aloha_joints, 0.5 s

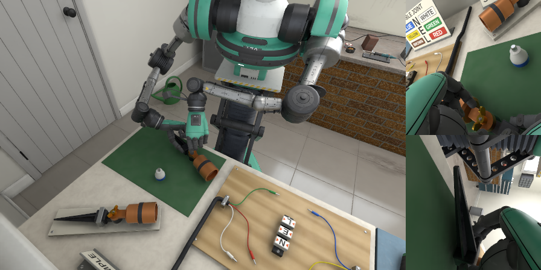R joints 3 41 -13 100 100 -83 -154, 364 -154 845, 44 66 -61, -84 55 0, 27, tips 15 24 124, 24 66 125, 10 66 125, -10 43 56, -22 42 51. L joints 65 -1 -91 93 26 -105 110, 389 -120 890, 1 0 -100, -93 -36 -1, 20, tips 15 -22 124, 15 -72 125, 7 -43 74, -10 -40 66, -21 -39 59. Torso joints 314. Base. Camera 857 70 1481, -66 -21 -72, -33 94 3
[1.130, -0.019, -1.597, 1.620, 0.461, -1.837, 1.926, 0.21, 0.015, -0.022, 0.124, 0.015, -0.072, 0.125, 0.007, -0.043, 0.074, -0.010, -0.040, 0.066, -0.021, -0.039, 0.059, 0.045, 0.715, -0.234, 1.741, 1.752, -1.457, -2.689, 0.29, 0.015, 0.024, 0.124, 0.024, 0.066, 0.125, 0.010, 0.066, 0.125, -0.010, 0.043, 0.056, -0.022, 0.042, 0.051, 0.314, 0.000, 0.000, 0.000]

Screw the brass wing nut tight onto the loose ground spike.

[1.215, 0.158, -1.692, 1.781, 0.477, -1.457, 1.546, 0.10, 0.015, -0.029, 0.124, 0.015, -0.064, 0.125, 0.006, -0.043, 0.074, -0.010, -0.040, 0.066, -0.021, -0.039, 0.059, 0.049, 0.712, -0.241, 1.726, 1.747, -1.462, -2.697, 0.13, 0.021, 0.065, 0.107, 0.021, 0.047, 0.118, 0.006, 0.044, 0.114, -0.010, 0.043, 0.055, -0.022, 0.042, 0.051, 0.314, 0.000, 0.000, 0.000]
